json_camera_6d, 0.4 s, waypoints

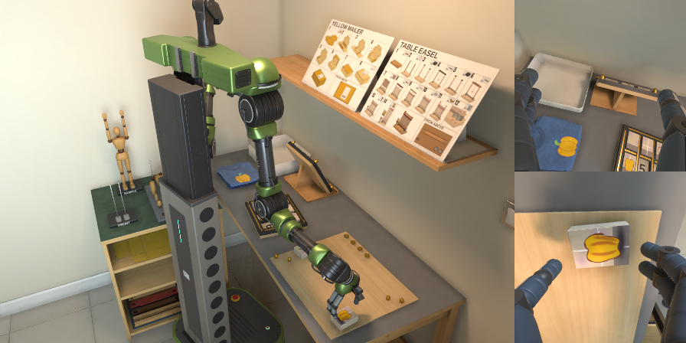R 312 480 1526, 3 86 50, -87 27 -41, 86, tips 0 -52 145, 12 51 146, -12 51 147. L -27 -370 2139, 76 26 60, 52 32 -80, 126, tips 0 75 145, 12 -74 147, -12 -74 147. Base. Camera 1268, -3 -86 -50
{"right": {"position": [0.312, 0.480, 1.526], "rotation": [0.496, 0.420, -0.760, -0.868, 0.275, -0.414], "gripper": 0.086, "thumb": [0.000, -0.052, 0.145], "index": [0.012, 0.051, 0.146], "middle": [-0.012, 0.051, 0.147]}, "left": {"position": [-0.027, -0.370, 2.139], "rotation": [0.396, -0.912, -0.105, 0.515, 0.316, -0.797], "gripper": 0.126, "thumb": [0.000, 0.075, 0.145], "index": [0.012, -0.074, 0.147], "middle": [-0.012, -0.074, 0.147]}, "base": [0.000, 0.000, 0.000]}

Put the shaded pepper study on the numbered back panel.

{"right": {"position": [0.313, 0.512, 1.543], "rotation": [0.496, 0.420, -0.760, -0.867, 0.275, -0.415], "gripper": 0.087, "thumb": [0.000, -0.052, 0.145], "index": [0.012, 0.052, 0.146], "middle": [-0.012, 0.051, 0.147]}, "left": {"position": [-0.027, -0.370, 2.138], "rotation": [0.396, -0.912, -0.106, 0.515, 0.316, -0.797], "gripper": 0.126, "thumb": [0.000, 0.075, 0.145], "index": [0.012, -0.074, 0.147], "middle": [-0.012, -0.074, 0.147]}, "base": [0.000, 0.000, 0.000]}
